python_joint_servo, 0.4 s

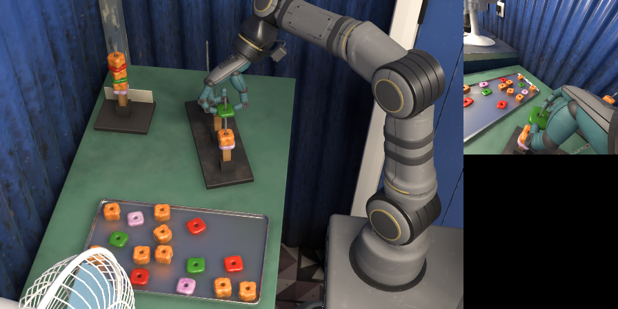R joints 39 4 -5 98 44 81 -61, 400 -135 951, -12 39 -91, 96 29 0, 18, tips 14 18 91, 14 59 92, 6 37 56. Torso joints 369. Base. Camera 260 753 1814, 10 -67 -74, -99 -14 0
arm.servo_j([0.677, 0.077, -0.085, 1.705, 0.773, 1.409, -1.063])
arm.gripper.move(0.018)
arm.move_thumb(0.014, 0.018, 0.091)
arm.move_index(0.014, 0.059, 0.092)
arm.move_middle(0.006, 0.037, 0.056)
torso.move(0.369)
base.move(0.000, 0.000, 0.000)

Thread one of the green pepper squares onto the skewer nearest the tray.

arm.servo_j([0.675, 0.116, -0.087, 1.842, 0.803, 1.283, -1.191])
arm.gripper.move(0.016)
arm.move_thumb(0.014, 0.019, 0.090)
arm.move_index(0.014, 0.058, 0.092)
